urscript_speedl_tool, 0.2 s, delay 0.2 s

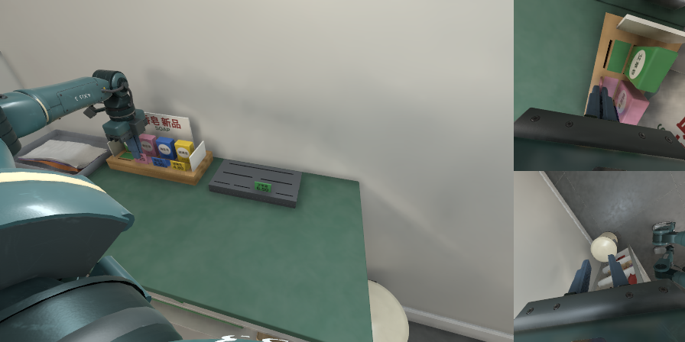R 457 301 98, 18 98 11, -60 20 -78, 32. L -359 415 575, -1 100 -1, 26 1 97, 2. Base. Head 36 40. Camera 486, 0 64 77, 100 0 0

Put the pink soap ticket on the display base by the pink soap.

speedl(in_tool([0.000, 0.000, 0.000, 0.00, 0.00, 0.00]), a=5) # right
rq_move(180) # right
speedl(in_tool([0.000, 0.000, 0.008, 0.00, 0.00, 0.00]), a=5) # left
rq_move(246) # left
set_base([0.000, 0.000, 0.00])
set_head([0.00, 0.00])
